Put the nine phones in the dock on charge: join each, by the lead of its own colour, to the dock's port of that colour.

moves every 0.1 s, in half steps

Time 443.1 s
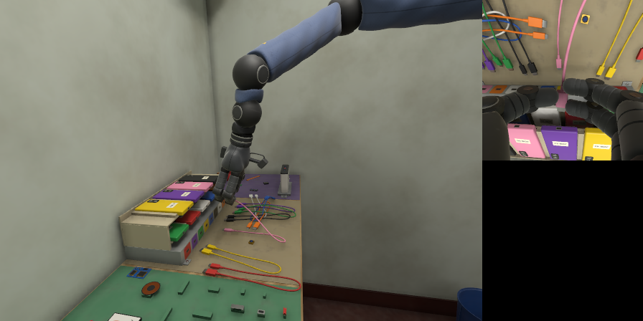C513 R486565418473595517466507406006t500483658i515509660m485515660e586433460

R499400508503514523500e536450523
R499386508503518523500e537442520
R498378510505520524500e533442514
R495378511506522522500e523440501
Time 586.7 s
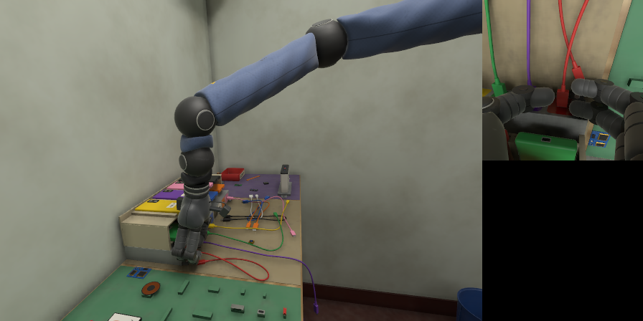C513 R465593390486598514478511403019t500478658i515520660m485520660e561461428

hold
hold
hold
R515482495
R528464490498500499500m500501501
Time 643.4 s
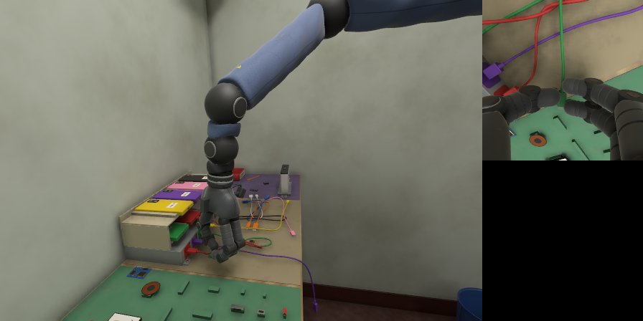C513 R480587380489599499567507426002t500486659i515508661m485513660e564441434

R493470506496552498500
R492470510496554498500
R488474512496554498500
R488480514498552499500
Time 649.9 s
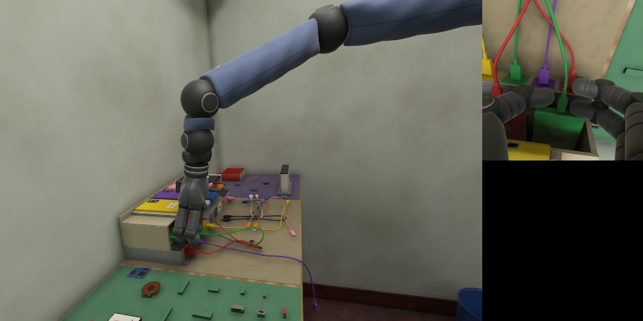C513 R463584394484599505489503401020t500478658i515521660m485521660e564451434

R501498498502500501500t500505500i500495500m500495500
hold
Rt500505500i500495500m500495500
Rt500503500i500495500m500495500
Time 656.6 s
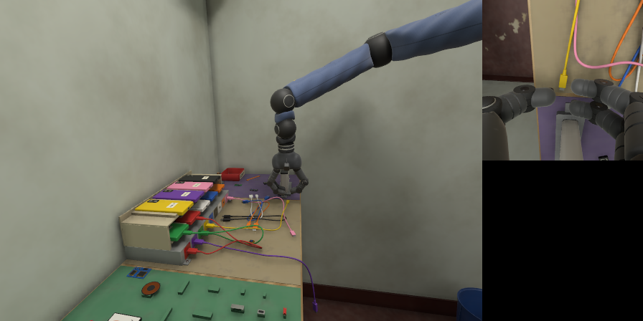C513 R540590475505599510403502524016t500480658i515519660m485519659e630457491

R496536488494512500500t500505498i500496499m500496499
R501526492497506501500t500501500i500499500m500499500e493520495
R500520496t500502499i500497499m500497499e495514496
R502518496t500497502i500501501m500502501e491512496
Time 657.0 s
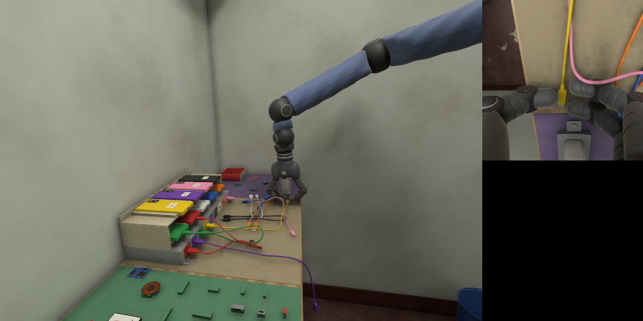C513 R540597473505600507404503529011t500483657i515517659m485516659e629462490

R503510497500500500500e494510498
Ri500502502m500502501
Ri500503503
hold
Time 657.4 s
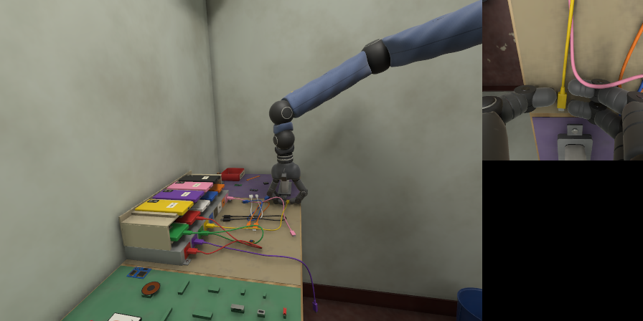C513 R540598473505600507405503530014t500481659i515516659m485518660e628462490

R501498498i500504502
R501492498i500504503
R501484498
Ri500503502
R500492500i500500499
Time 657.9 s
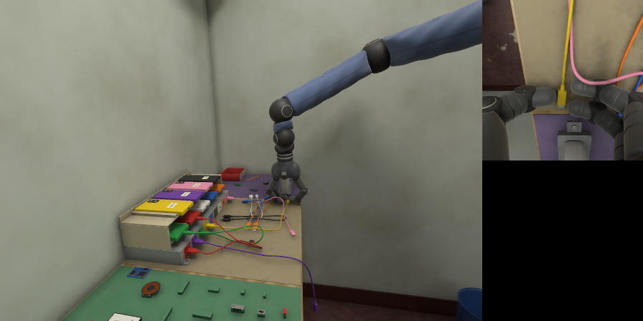C513 R540597473505600507404503529016t500480659i515520661m485518660e629461490

Ri500499499
Ri500498499
R501500498
R501504498
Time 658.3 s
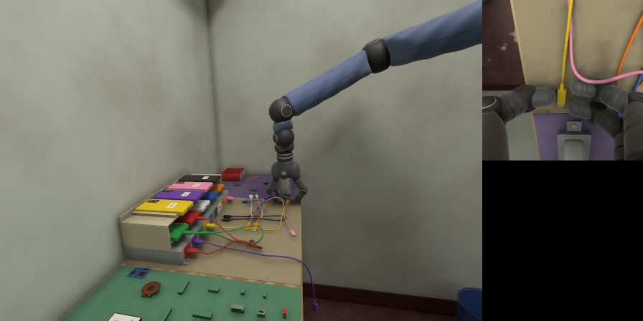C513 R540597473505600507404503529016t500480659i515518660m485518660e629461490

R502506496
R502506496
hold
hold
Ri500501501
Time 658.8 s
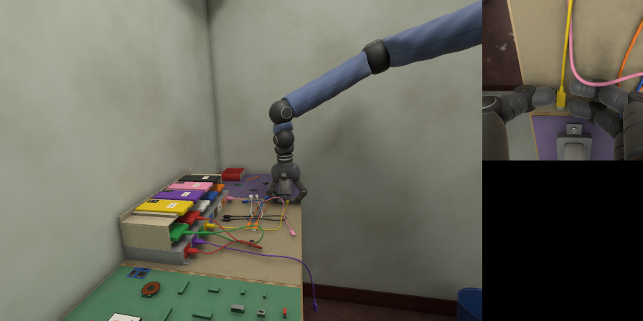C513 R540598473505600507405503530015t500480659i515518659m485518660e629462490

Rt500504500i500497501m500496500
Rt500505500i500496501
Rt500505500m500495500
Rt500504500i500496501m500495501
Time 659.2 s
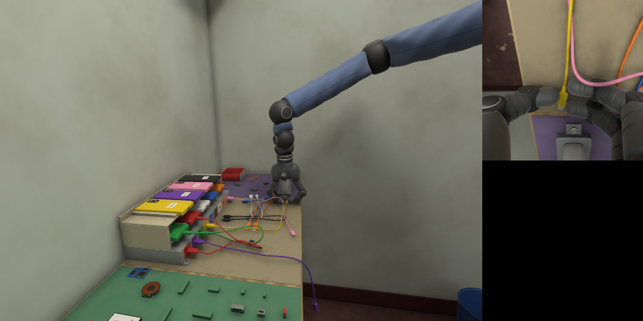C513 R539598473505600507405503530007t500485659i515515660m485514660e629462490

R503500497t500504500i500496500m500495500
Rt500498500i500495501m500501500
Ri500495500
Rt500503498i500498499m500496498
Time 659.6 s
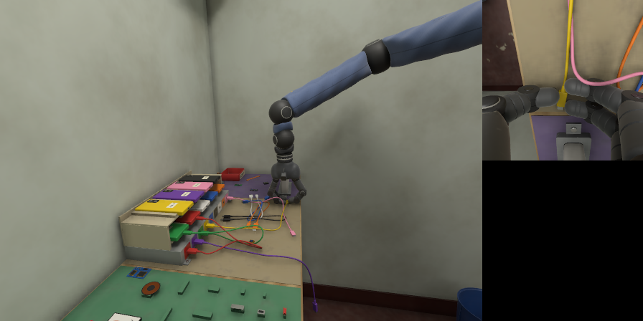C513 R539598473505600507404503530006t500484659i515511660m485514660e629462490

R503498497
R503484497
R502468496
R501458498503500499500i500499499
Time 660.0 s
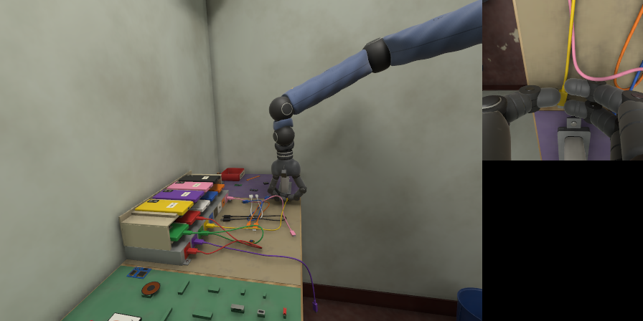C513 R540594473505600507404503530004t500486659i515511660m485513660e629461491

R501462498t500504498i500498499m500496498
R499474497m500495498
hold
Rt500506497i500497498m500494497
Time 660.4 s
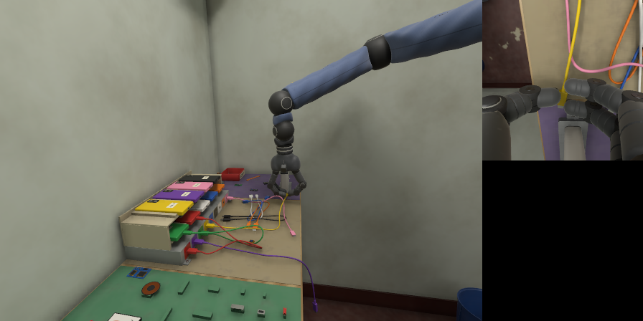C513 R540590473505600508405503530004t500486659i515511660m485513661e630458491

hold
R500494494
R495474485504490500500t500507496i500495498m500493497e489484495
R487450473508480501500e477468493
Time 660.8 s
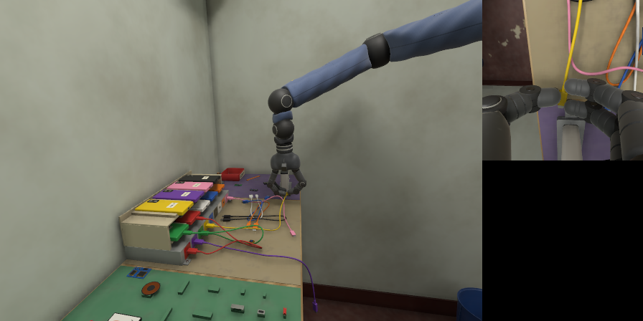C513 R539587472505599510403502525003t500486659i515511660m485513661e629457491

R478428458511470500500t500508495i500495497m500492496
R473416445513462501500
R467416439513458501500t500509495i500494497m500490495
R460424434511454500500e454450475
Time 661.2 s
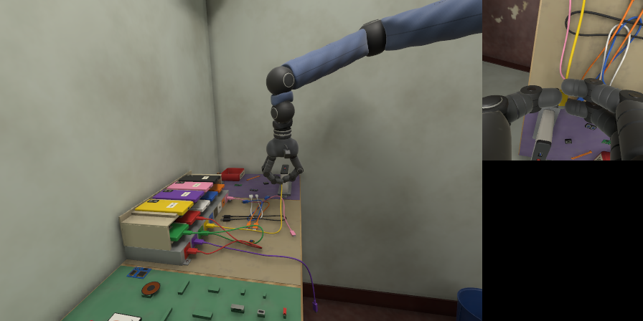C513 R532570460499598519400500495000t500488658i515507657m485514662e623446488

R452436428506454500500t500509495i500496499m500488494e444426464
R450446423504454500500e444434462
R448452422502454501500t500508496i500497499m500485491e452462465
R446456421502454501500m500484490e458474470
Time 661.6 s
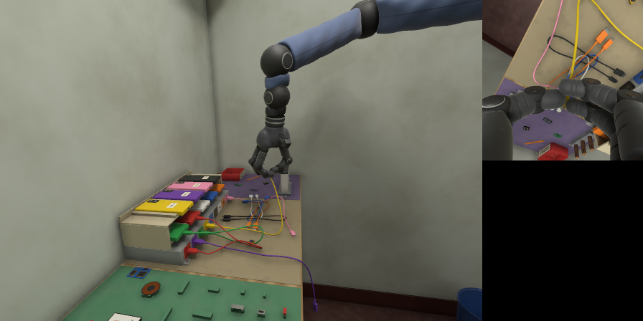C513 R519558444491597521408500460000t500493654i515505657m485515664e611432480

R444462421502452501500m500483489e455478466
R441468417500450500500t500505499i500497499m500485490e457484467
R440480415498450499500e453494463
R438496416498452499500e451504462
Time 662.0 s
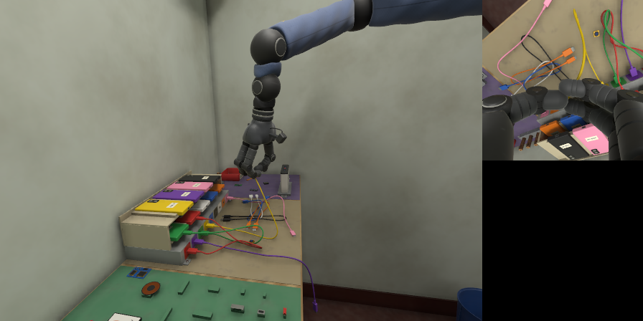C513 R505553426485597516430501429000t500495653i515505656m485513664e600428472

R435512417496452498500e450528464
R439524423495452496500e452538465
R436530426495454496500t500505500i500495499m500486490e445538455
R436532435497458497500e446528452
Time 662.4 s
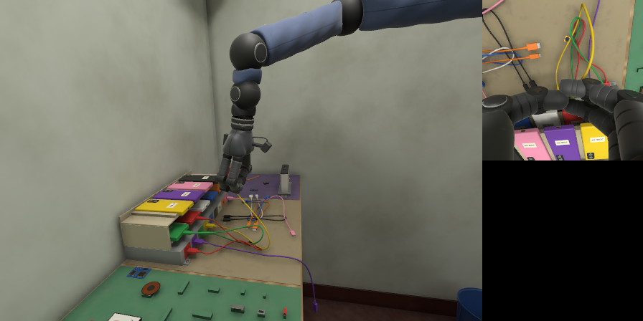C513 R490559410484598508459501409000t500496653i515505656m485512664e587433462

R440532447497464497500t500506499i500494498m500485489e449526451
R442528463499470497500e455524453
R443524481498478499500t500507498i500493497m500484488e461522458
R443524491498482499500e463526459
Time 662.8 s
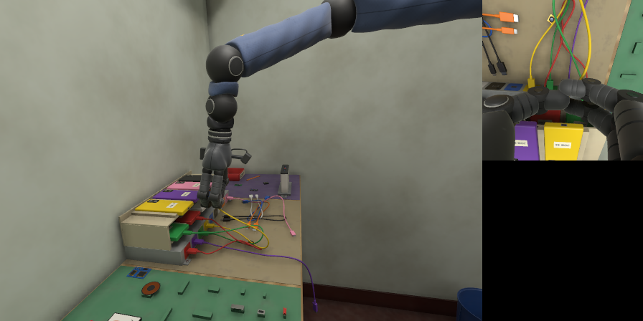C513 R477566403486599503480500402000t500497652i515505656m485511664e577437451

R451518499500490500500
R463510500502496501500t500507498i500492497m500484488
R480502500
Rt500508497i500491497m500483487
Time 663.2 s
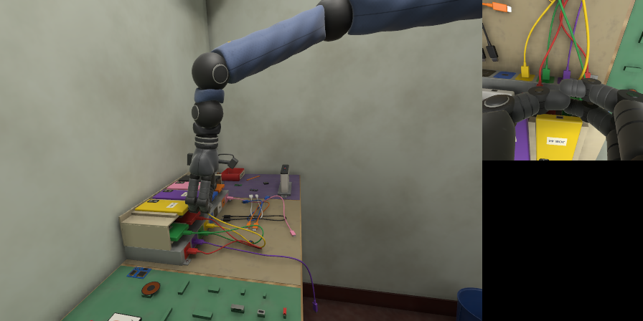C513 R470569403486599503483501401000t500497652i515505656m485510664e572440445

hold
Rt500509496i500490496m500482486
hold
Rt500510496i500489496m500482486
hold
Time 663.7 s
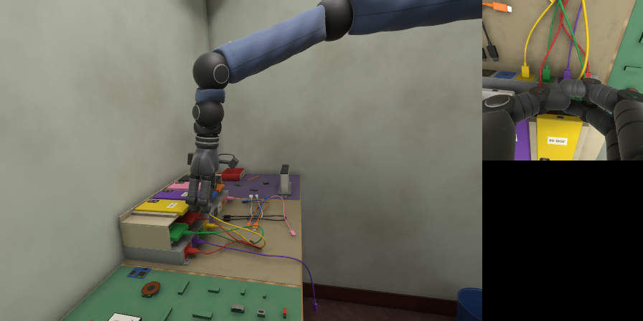C513 R470568403486599503483501401000t500498653i515505657m485509664e572440445

Rt500510495i500488495m500481485
hold
hold
hold
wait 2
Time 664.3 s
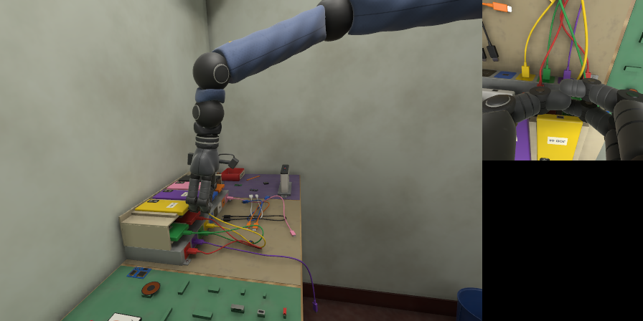C513 R470568403486599503483501401000t500498652i515505657m485508665e572440445

R507496479500482500500
R513496458498462499500
R519496443498448499500
R522496436500442500500e490482483
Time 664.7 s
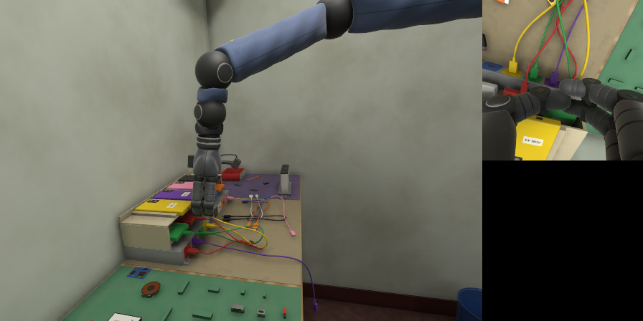C513 R472568396486599499508500400000t500498652i515505657m485508664e572438445

R527498440501440498500
R537504448499440497500
R544510456499440497500
R554518464501438498500e498488495
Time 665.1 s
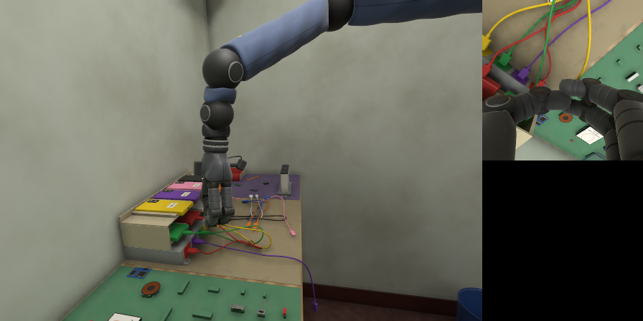C513 R480570384489599494552500414000t500498652i515505657m485508664e571434443

R558520465501438498500e497486492
R559520468502440496500
R560522471502440496500
R561526473501440498500
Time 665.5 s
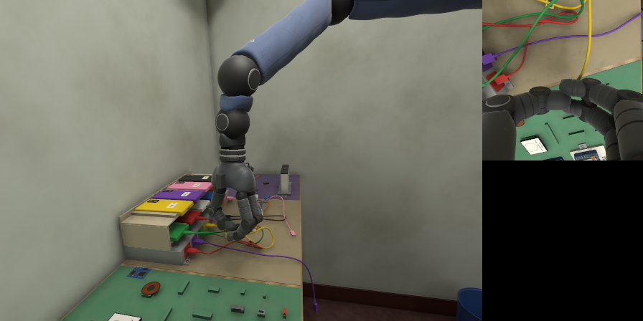C513 R492575377494599491585500448000t500498652i515505657m485508664e570430441

R562534480501440498500
R560538486501442498500
R557544493501444498500e500528506
R556548495501448498500e503538514
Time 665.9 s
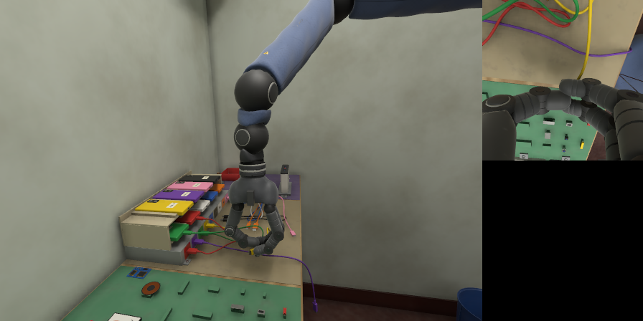C513 R505584374499600491600500490000t500498652i515505657m485508664e570432441

R550548499500456500500e503550514
R535540499502466501500e506550518
R522536498502480501500
R508528497t500510495m500483488
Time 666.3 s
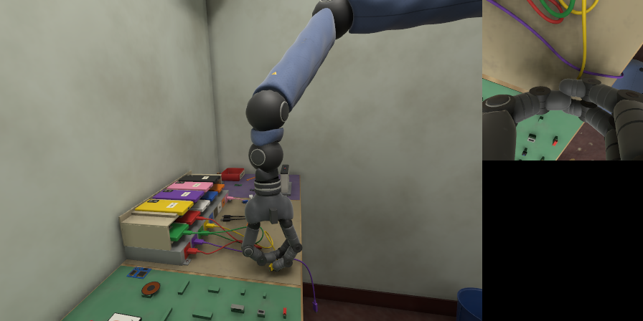C513 R514594374501600491599500516000t500498652i515505657m485508664e571441444

R502514496t500503498i500494497m500490491
Rt500491504i500505502m500503496
Rt500482506i500514503m500513497
Rt500481507i500514504m500513497
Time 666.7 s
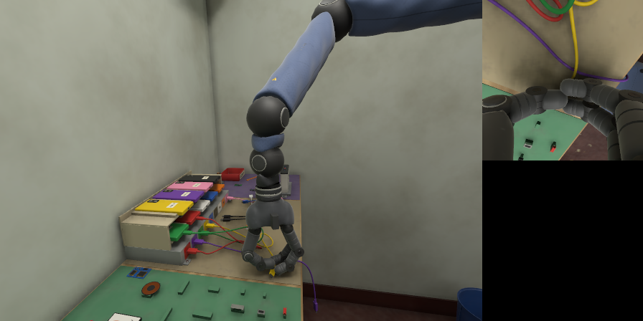C513 R514596374501600492599500516000t500491655i515509658m485512662e571442444

Rt500486504m500509498
Rt500495501m500503499
Rm500500499
R502494496t500501500i500501500
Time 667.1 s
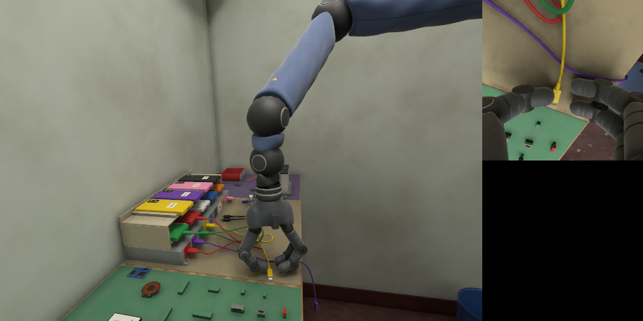C513 R514596374501600492599500516019t500478659i515519660m485520660e571442444

R502476494498500499500
R502454490496502498500
R502440486494504498500
R504440480492506499500
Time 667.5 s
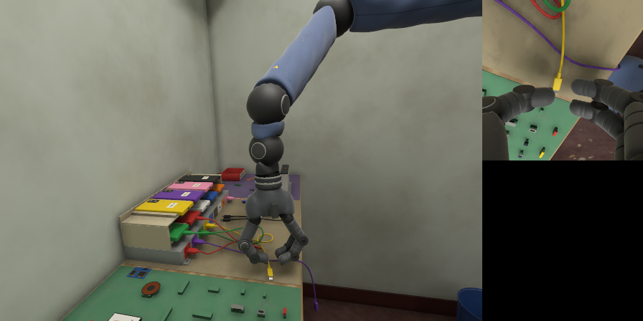C513 R514588372502599489599500515018t500479659i515519660m485520660e573438446

R504462486
hold
R502500496
hold
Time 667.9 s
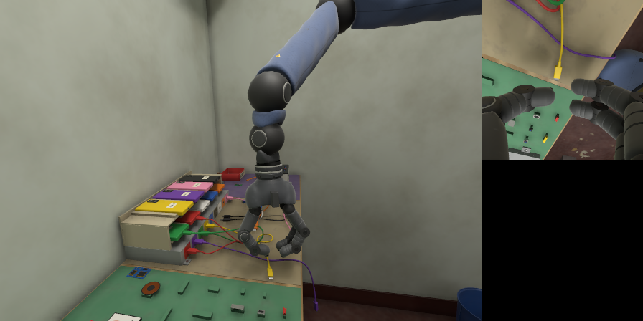C513 R514583371502599486599500513018t500479659i515519660m485520660e574436448

hold
hold
R497514503502506501500t500501499i500499499m500499499
R492532508505512504500t500504498i500497499m500497499
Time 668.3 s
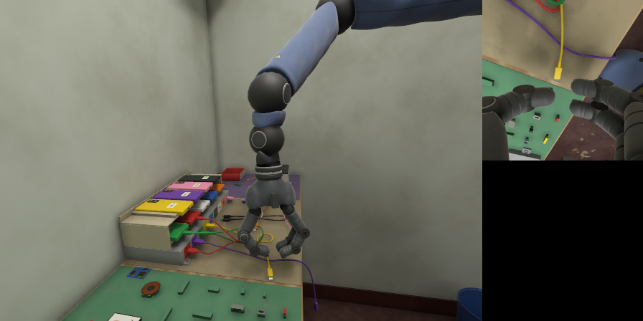C513 R514585371501599487599500511018t500479659i515519660m485520660e574437448

R492544510507514505500t500502499i500499499m500499499
R490544509507514505500t500504498i500497499m500497499e490532492
R493538506505510504500t500499501i500500501m500500501e488526486
R497526501504506502500m500500501e491522490
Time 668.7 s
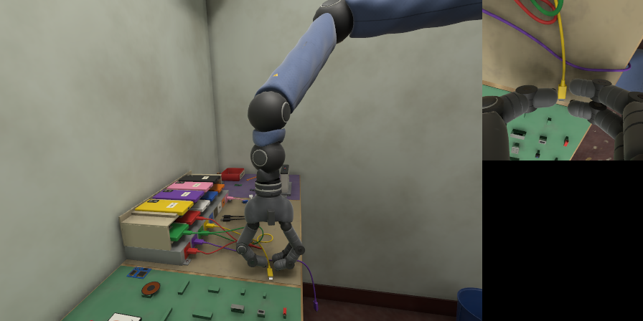C513 R512595374498600491600503501013t500482658i515517660m485518660e572444446

R500522500
R500520500
R500508500501500503500
hold
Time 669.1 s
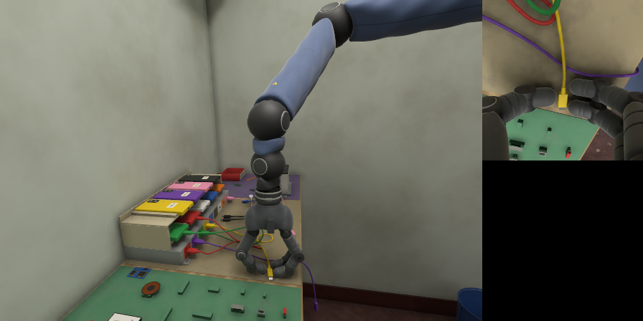C513 R512598374497600492600503500015t500481658i515518659m485518660e571446445

hold
hold
Ri500501502
Rt500504500i500497501m500496500
Rt500505500i500496501m500495500
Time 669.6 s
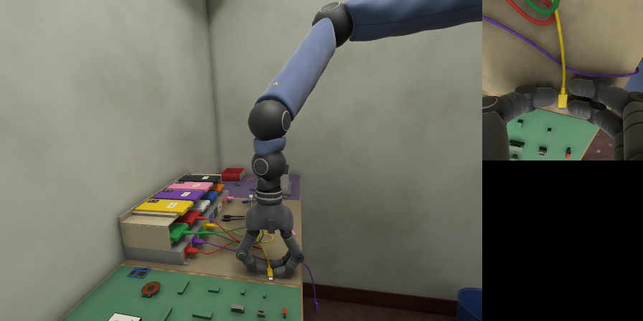C513 R512598374497600492600503500012t500483658i515517659m485516660e571446445

Rm500495500
Rt500504500i500496501m500495500
Rt500498500i500496501m500501500
hold
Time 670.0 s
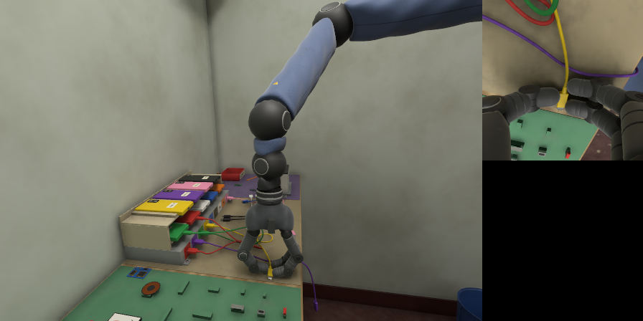C513 R512598374497600492600503500008t500484659i515514659m485515661e571446445

Ri500496501m500501499
Ri500496501
Ri500496501
Ri500496501
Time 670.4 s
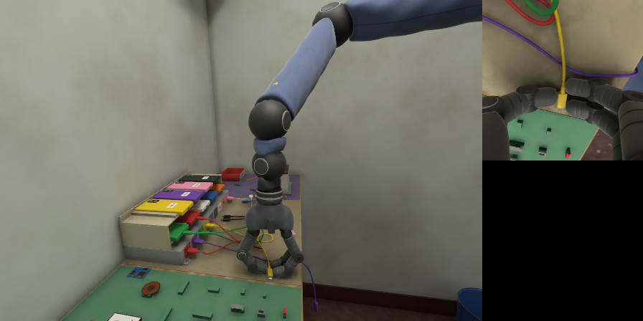C513 R512598374497600493600503500008t500483659i515512659m485515660e571446445

Ri500496501
Ri500496501
Ri500495500
hold
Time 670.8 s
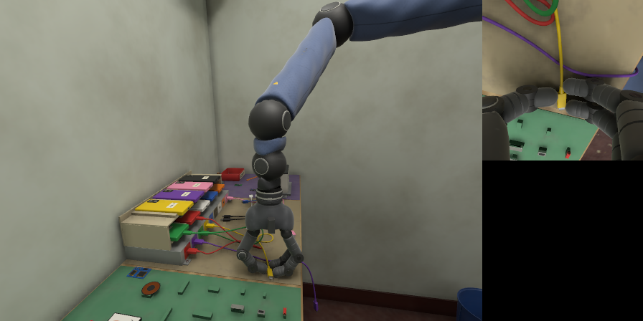C513 R512598374497600493600503500007t500482659i515509660m485515660e571446445

Ri500499500
Rt500508497i500496498m500495498
Rt500515492i500490495m500489495
Rt500519488i500485492m500485492
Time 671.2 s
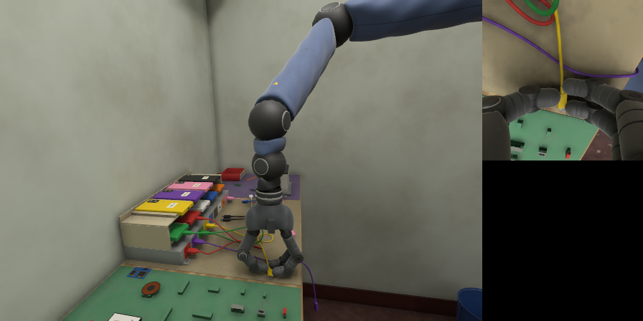C513 R512598374497600492600503500001t500487656i515509659m485514659e571446445

R499498497t500516490i500486492
R501486498t500513493i500487493m500488494
R501470498i500486493m500487494
R501460498498500499500t500514492i500486492m500486493
